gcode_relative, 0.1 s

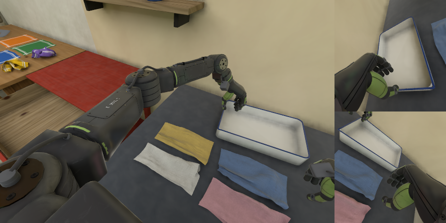R 428 -175 158, 0 1 -100, 100 8 0, 35, tips 15 22 124, 21 72 125, 4 72 125, -13 72 121, -27 75 109. L 659 102 119, 0 0 -100, -51 86 0, 36, tips 15 -21 124, 21 -72 125, 4 -72 125, -12 -73 121, -27 -75 109. Base. Head 35 44. Camera 91 47 579, 59 41 -70, 57 -82 0

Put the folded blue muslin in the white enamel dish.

T1 G91 G1 X0.0 Y-0.3 Z-0.2 A0.0 B0.0 C0.0 S36.2
T2 G91 G1 X1.2 Y-5.6 Z0.0 A0.2 B-0.2 C-0.4 S36.1
M100 (base) -0.8 0.8 0.4
